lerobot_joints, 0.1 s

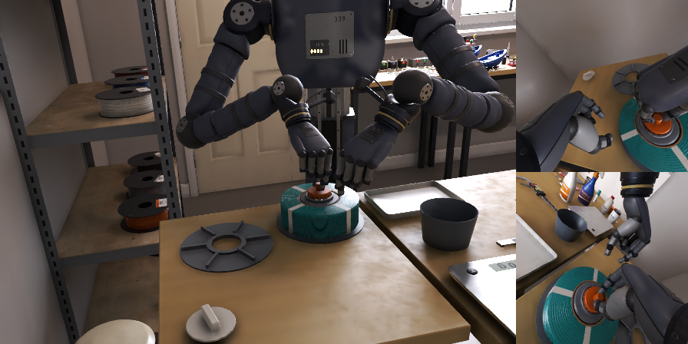R joints 26 28 -53 129 17 -84 35, 414 -32 96, 5 1 -100, 86 51 5, 3, tips 15 34 124, 16 60 125, 6 45 62, -10 43 56, -22 42 51. L joints 40 27 -45 105 56 -73 13, 504 29 128, -16 -18 -97, -73 69 0, 20, tips 15 -22 125, 15 -71 126, 6 -44 75, -10 -40 66, -21 -39 60. Torso joints 728. Base. Camera 1360 -28 502, -92 -14 -37, -12 99 -6
{"right_j1.pos": 25.6, "right_j2.pos": 27.7, "right_j3.pos": -53.2, "right_j4.pos": 128.6, "right_j5.pos": 16.8, "right_j6.pos": -83.9, "right_j7.pos": 34.6, "right_grip.pos": 3, "right_thumb_x.pos": 14.6, "right_thumb_y.pos": 34.2, "right_thumb_z.pos": 124.0, "right_index_x.pos": 15.6, "right_index_y.pos": 59.6, "right_index_z.pos": 125.2, "right_middle_x.pos": 6.5, "right_middle_y.pos": 45.2, "right_middle_z.pos": 62.3, "right_ring_x.pos": -10.2, "right_ring_y.pos": 43.2, "right_ring_z.pos": 55.6, "right_little_x.pos": -21.7, "right_little_y.pos": 41.8, "right_little_z.pos": 50.8, "left_j1.pos": 40.0, "left_j2.pos": 27.1, "left_j3.pos": -44.5, "left_j4.pos": 104.7, "left_j5.pos": 55.7, "left_j6.pos": -73.4, "left_j7.pos": 12.7, "left_grip.pos": 21, "left_thumb_x.pos": 14.9, "left_thumb_y.pos": -22.4, "left_thumb_z.pos": 124.7, "left_index_x.pos": 15.1, "left_index_y.pos": -71.1, "left_index_z.pos": 125.8, "left_middle_x.pos": 6.4, "left_middle_y.pos": -43.6, "left_middle_z.pos": 74.6, "left_ring_x.pos": -9.7, "left_ring_y.pos": -40.1, "left_ring_z.pos": 66.4, "left_little_x.pos": -21.2, "left_little_y.pos": -39.0, "left_little_z.pos": 59.8, "t1.pos": 727.8, "forward.pos": 0.0, "left.pos": 0.0, "turn_left.pos": 0.0}

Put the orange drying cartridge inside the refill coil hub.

{"right_j1.pos": 24.4, "right_j2.pos": 28.1, "right_j3.pos": -53.8, "right_j4.pos": 127.3, "right_j5.pos": 15.5, "right_j6.pos": -81.7, "right_j7.pos": 34.5, "right_grip.pos": 0, "right_thumb_x.pos": 17.2, "right_thumb_y.pos": 48.4, "right_thumb_z.pos": 119.6, "right_index_x.pos": 17.5, "right_index_y.pos": 46.4, "right_index_z.pos": 120.4, "right_middle_x.pos": 6.5, "right_middle_y.pos": 45.2, "right_middle_z.pos": 62.2, "right_ring_x.pos": -10.3, "right_ring_y.pos": 43.5, "right_ring_z.pos": 55.4, "right_little_x.pos": -21.3, "right_little_y.pos": 41.7, "right_little_z.pos": 50.9, "left_j1.pos": 40.0, "left_j2.pos": 27.1, "left_j3.pos": -44.5, "left_j4.pos": 104.7, "left_j5.pos": 55.7, "left_j6.pos": -73.4, "left_j7.pos": 12.7, "left_grip.pos": 21, "left_thumb_x.pos": 14.9, "left_thumb_y.pos": -22.1, "left_thumb_z.pos": 124.7, "left_index_x.pos": 14.9, "left_index_y.pos": -71.4, "left_index_z.pos": 125.8, "left_middle_x.pos": 6.4, "left_middle_y.pos": -43.7, "left_middle_z.pos": 74.8, "left_ring_x.pos": -9.7, "left_ring_y.pos": -40.1, "left_ring_z.pos": 66.4, "left_little_x.pos": -20.7, "left_little_y.pos": -38.6, "left_little_z.pos": 59.4, "t1.pos": 727.9, "forward.pos": -0.1, "left.pos": 0.0, "turn_left.pos": 0.0}
